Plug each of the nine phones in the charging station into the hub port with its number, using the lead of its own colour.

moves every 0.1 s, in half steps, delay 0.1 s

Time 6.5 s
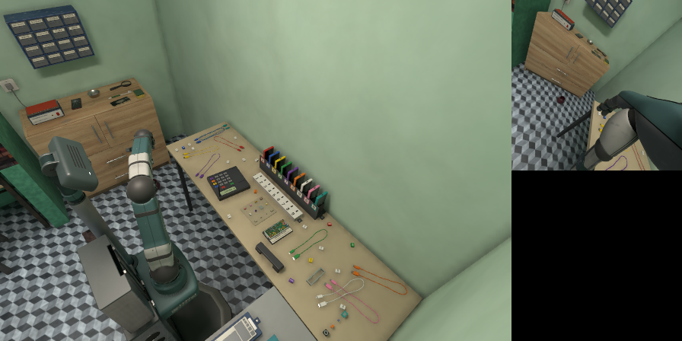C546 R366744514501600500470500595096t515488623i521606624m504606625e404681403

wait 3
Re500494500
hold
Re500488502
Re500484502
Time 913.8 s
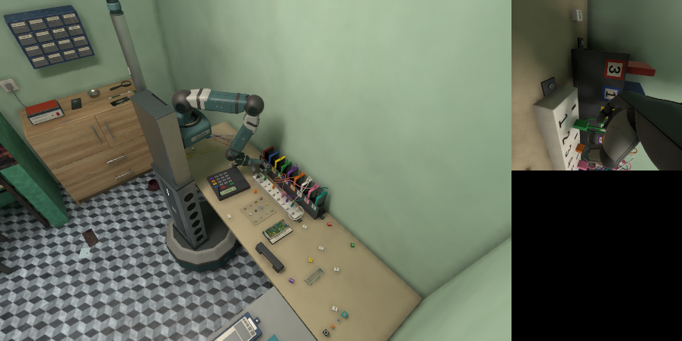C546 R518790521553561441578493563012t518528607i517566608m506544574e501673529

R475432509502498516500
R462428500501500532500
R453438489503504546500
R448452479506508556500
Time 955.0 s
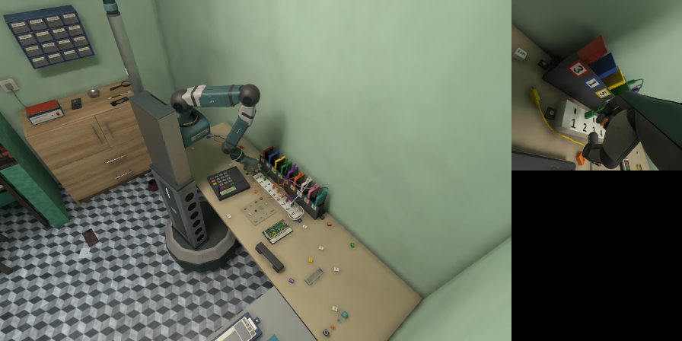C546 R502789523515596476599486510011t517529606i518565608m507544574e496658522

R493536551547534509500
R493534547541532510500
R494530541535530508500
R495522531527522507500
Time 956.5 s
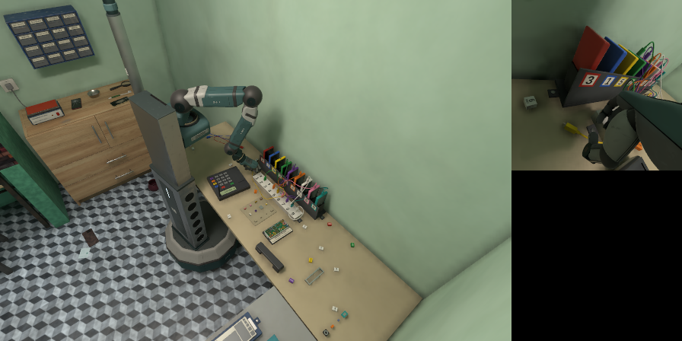C546 R500801540505598517596500473010t517529606i518565608m507544574e499667535

R494526541500486500500t501506498i501495498m500500498
R497514524t500500501i500500501m500500501
Rt500498501i500502501
hold
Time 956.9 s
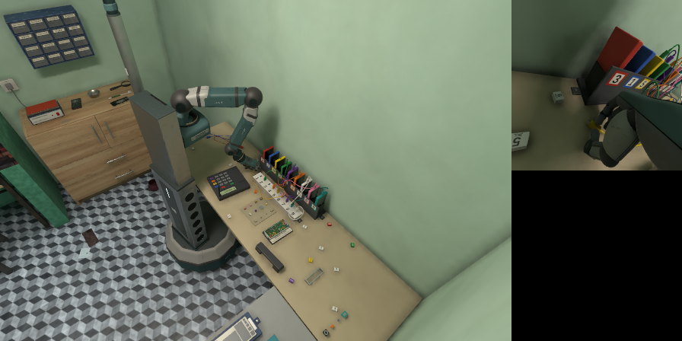C546 R499807549503598517598500482003t518534605i518560606m506544573e499673543

hold
Rm499494503
hold
Rm499495503
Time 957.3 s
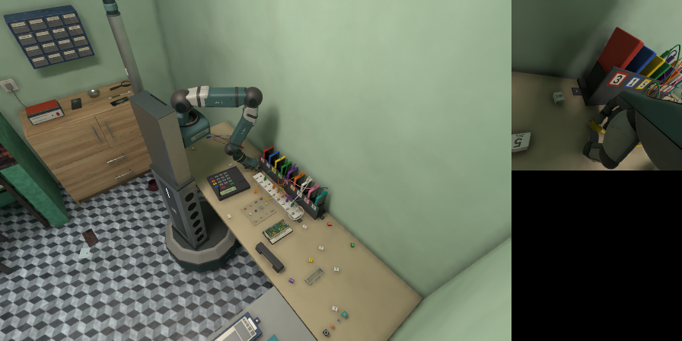C546 R499807549503598517598500482006t518531606i518563607m506541576e499673543

Rm500497505
Rm500497506
Rm500498506
Rm500498506
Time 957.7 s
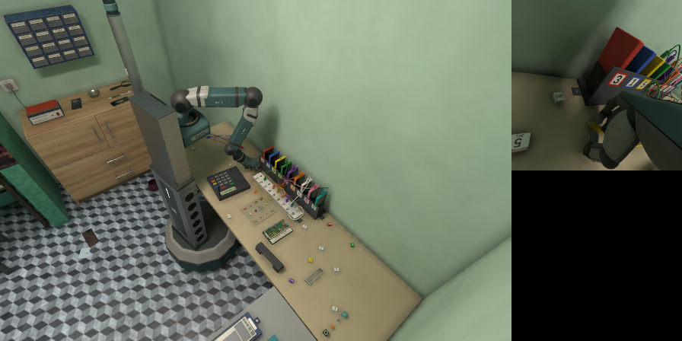C546 R499807549503598517598500482004t518531606i518563607m506536582e499673543

Rm500498507
Rm500499507
hold
hold
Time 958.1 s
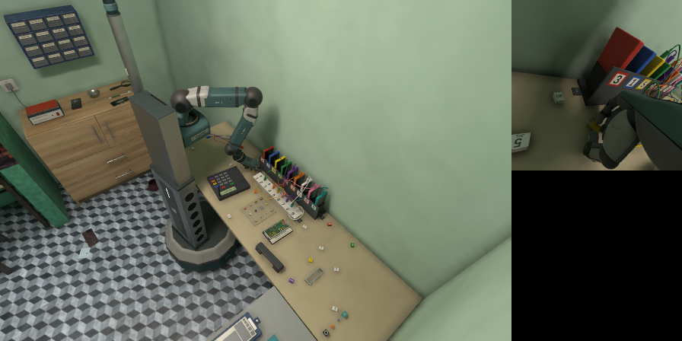C546 R499807549503598517598500482002t518531606i518563607m506534591e499673543

R504508500
R508514499
R512512497
R514510497
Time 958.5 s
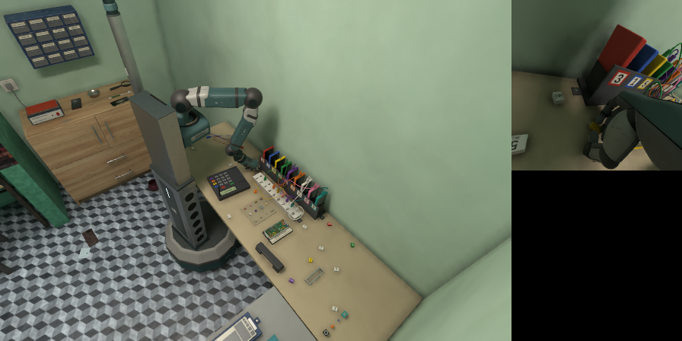C546 R500808548504598517598500482001t518531606i519561605m506533591e499674542

R516512498m500500501
R514510499500502502500
R510508499m500504507
R504508502m499507512
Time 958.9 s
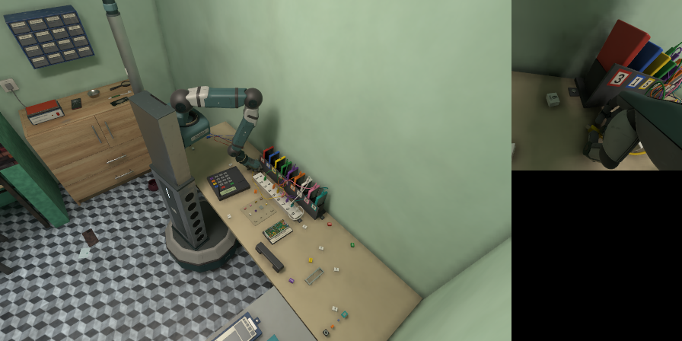C546 R503809548503599517598500481001t518531606i518563607m506531587e499674542

Rm499510515
Rm499511516
Rm500512515
Rm501507510
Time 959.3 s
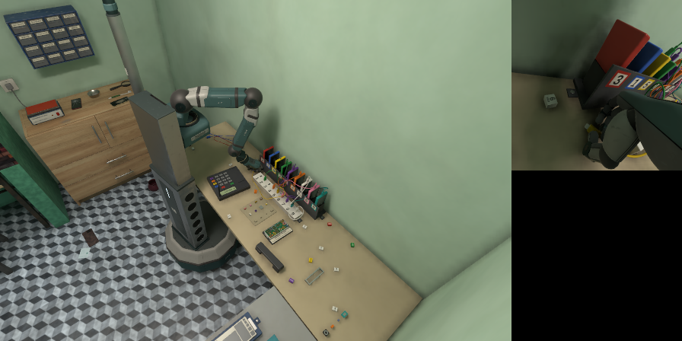C546 R503809547503599517598500481005t518530606i518564608m505537596e499673541

Rm501503488
Rt500504499i500496499m501505477
hold
Rt500505499i500497499
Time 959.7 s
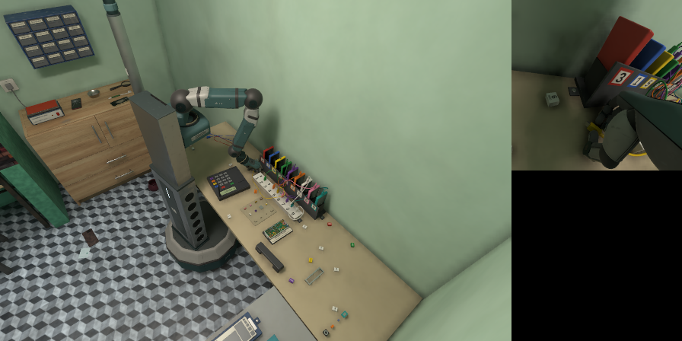C546 R503810548503599517598501481005t518532606i518562607m506541579e499674542

R498498502504504498500t500504499i500497499m500500496
R498500502512514495500t500504499i500497499m500500497
R498502502519524494500t500498501i500501501m500500499
R498500504525528493500t499496502i499503502m500501502
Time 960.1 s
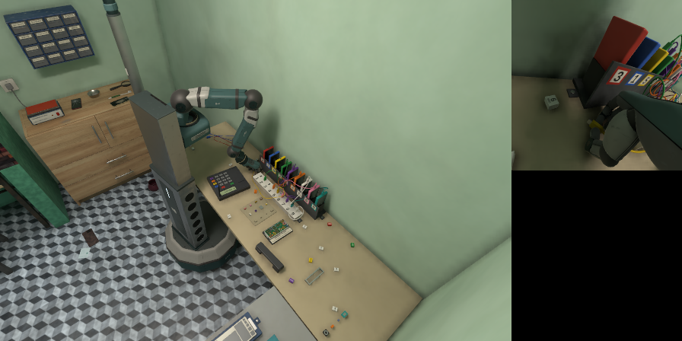C546 R503810549508597524596499472000t518536605i518559606m507543572e499677542

R498500504527530491500
R498502504527530487500
R498502504529528485500
R497502506529526485500
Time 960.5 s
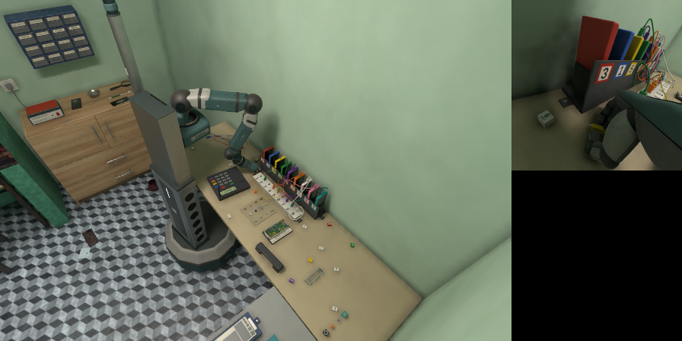C546 R503810550521590538588499453005t517533607i518562608m507544574e499682542

R499504506528524483500m499500500
R499504506528522481500
R499504506528518479500
R498504504522514482500t500500499i500499499
